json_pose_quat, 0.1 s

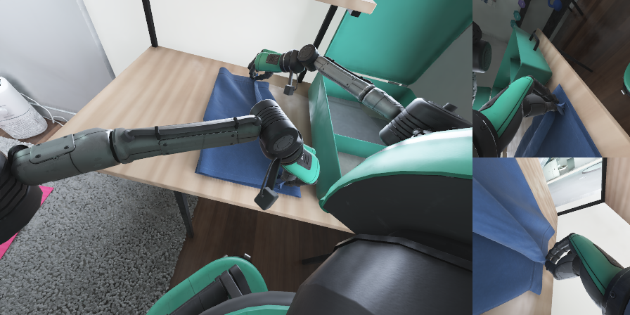R 654 -516 35, 51 -25 -82, 68 70 21, 0, tips 17 44 122, 21 58 126, 5 58 125, -13 52 122, -28 55 109. L 259 -315 35, 25 -18 -95, 70 72 5, 0, tips 13 -43 125, 24 -53 127, 3 -55 126, -13 -48 122, -28 -49 109. Base. Head -34 42. Camera 178 -47 410, 42 -41 -81, -54 -83 14
{"right": {"position": [0.654, -0.516, 0.035], "rotation": [0.296, 0.389, 0.872, -0.009], "gripper": 0.000, "thumb": [0.017, 0.044, 0.122], "index": [0.021, 0.058, 0.126], "middle": [0.005, 0.058, 0.125], "ring": [-0.013, 0.052, 0.122], "little": [-0.028, 0.055, 0.109]}, "left": {"position": [0.259, -0.315, 0.035], "rotation": [0.152, 0.376, 0.914, -0.034], "gripper": 0.000, "thumb": [0.013, -0.043, 0.125], "index": [0.024, -0.053, 0.127], "middle": [0.003, -0.055, 0.126], "ring": [-0.013, -0.048, 0.122], "little": [-0.028, -0.049, 0.109]}, "base": [0.000, 0.000, 0.000], "head": [-0.592, 0.740]}

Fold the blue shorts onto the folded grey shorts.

{"right": {"rotation": [0.297, 0.389, 0.872, -0.009], "thumb": [0.017, 0.054, 0.118], "index": [0.020, 0.048, 0.122], "middle": [0.005, 0.053, 0.123], "ring": [-0.013, 0.053, 0.122]}, "left": {"position": [0.258, -0.315, 0.034], "thumb": [0.019, -0.078, 0.109], "index": [0.019, -0.034, 0.118], "middle": [0.004, -0.044, 0.121], "little": [-0.028, -0.050, 0.109]}}
